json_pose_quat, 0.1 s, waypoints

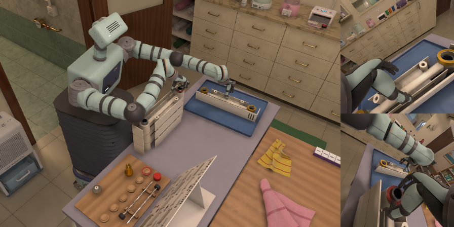R 488 82 1028, 1 0 -100, 77 64 1, 25, tips 13 14 91, 13 64 91, 5 38 52. L 734 276 930, 24 -14 -96, -17 -98 10, 66, tips 13 0 104, 18 -79 106, 3 -79 105. Base. Camera 821 -1034 1968, -23 68 -69, 93 36 4
{"right": {"position": [0.488, 0.082, 1.028], "rotation": [0.003, 0.423, 0.906, 0.002], "gripper": 0.025, "thumb": [0.013, 0.014, 0.091], "index": [0.013, 0.064, 0.091], "middle": [0.005, 0.038, 0.052]}, "left": {"position": [0.734, 0.276, 0.930], "rotation": [0.063, 0.987, -0.078, 0.125], "gripper": 0.066, "thumb": [0.013, 0.000, 0.104], "index": [0.018, -0.079, 0.106], "middle": [0.003, -0.079, 0.105]}, "base": [0.000, 0.000, 0.000]}

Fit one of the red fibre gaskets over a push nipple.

{"right": {"position": [0.488, 0.081, 1.024], "rotation": [0.001, 0.427, 0.904, 0.001], "gripper": 0.010, "thumb": [0.013, 0.015, 0.091], "index": [0.013, 0.063, 0.091]}, "left": {"rotation": [0.062, 0.987, -0.081, 0.126], "gripper": 0.067}, "base": [0.000, 0.000, -0.001]}
